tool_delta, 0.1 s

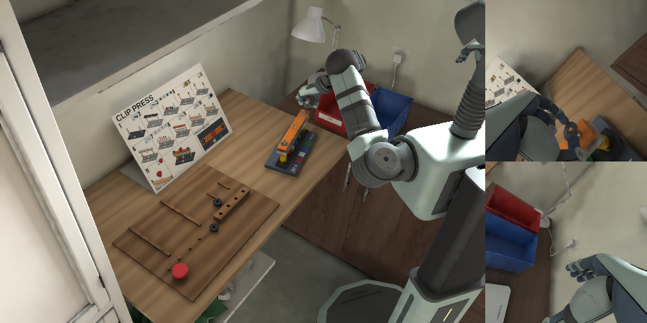R 767 775 1287, 0 100 0, -29 0 96, 81, tips 13 -10 103, 18 89 104, 3 90 105, -11 90 102. L 234 948 1301, 0 100 0, 89 0 -45, 11, tips 14 -23 91, 15 -54 92, 5 -38 54, -8 -35 49. Base. Camera 1091, 0 69 73, 100 0 0

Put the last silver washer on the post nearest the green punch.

R506499497500499500500 L495497500500501500489t500497498i501505498m500500500r500500500 B500501501
